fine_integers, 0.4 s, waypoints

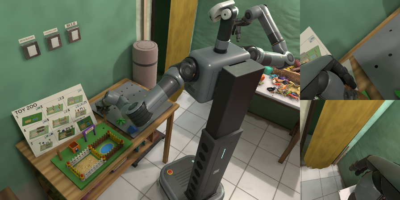R 359 -451 485, 0 -1 -100, 92 -39 0, 96, tips 17 -13 122, 29 106 123, 6 107 125, -18 107 121. L 390 531 130, 0 2 -100, -94 -35 -1, 3, tips 17 -36 123, 24 -53 124, 6 -58 125, -14 -42 56. Base. Camera -659 782 1107, 67 -38 -64, -47 -88 3
35897,-45097,48515,26121,17358,-62,9600,1689,-1271,12194,2906,10597,12349,560,10700,12461,-1797,10679,12108,39036,53127,12967,-25689,17805,107,333,1692,-3559,12328,2404,-5297,12357,560,-5788,12495,-1352,-4245,5638,0,0,0

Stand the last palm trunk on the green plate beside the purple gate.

35956,-45125,48503,26119,17356,-68,9600,1682,-1267,12195,2905,10593,12350,560,10697,12462,-1797,10676,12109,36538,55667,12595,-25844,17606,95,0,1702,-4838,11917,2402,-5022,12281,560,-4635,11942,-1340,-4230,5653,1,15,-2
